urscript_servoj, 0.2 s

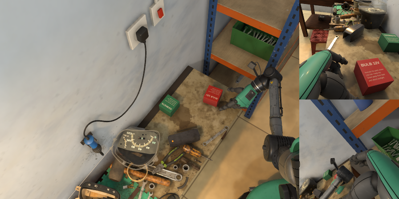R joints 27 17 -3 111 83 -68 24, 524 -51 254, -27 93 -25, 96 28 -1, 96, tips 15 -12 123, 21 106 124, 4 106 125, -13 107 122, -28 104 102. L joints 45 -5 -15 65 -49 -114 168, 558 275 34, 37 58 -72, 84 -54 -1, 65, tips 15 8 124, 15 -101 125, 6 -44 74, -10 -40 66, -21 -39 60. Torso joints 74. Camera 7 550 1165, 47 5 -88, -12 -99 -12
servoj([0.4655, 0.2939, -0.0467, 1.9369, 1.4558, -1.1862, 0.4119]) # right
rq_move(0) # right
set_thumb([0.015, -0.012, 0.123]) # right
set_index([0.021, 0.106, 0.124]) # right
set_middle([0.004, 0.106, 0.125]) # right
set_ring([-0.013, 0.107, 0.122]) # right
set_little([-0.028, 0.104, 0.102]) # right
servoj([0.7802, -0.0936, -0.2670, 1.1357, -0.8570, -1.9844, 2.9339]) # left
rq_move(81) # left
set_thumb([0.015, 0.008, 0.124]) # left
set_index([0.015, -0.101, 0.125]) # left
set_middle([0.006, -0.044, 0.074]) # left
set_ring([-0.010, -0.040, 0.066]) # left
set_little([-0.021, -0.039, 0.060]) # left
set_torso([0.074])

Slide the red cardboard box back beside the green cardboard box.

servoj([0.7794, -0.0926, -0.2653, 1.1374, -0.8557, -1.9829, 2.9311]) # left
rq_move(84) # left
set_thumb([0.015, 0.007, 0.124]) # left
set_index([0.014, -0.100, 0.125]) # left
set_middle([0.006, -0.043, 0.073]) # left
set_little([-0.021, -0.040, 0.059]) # left
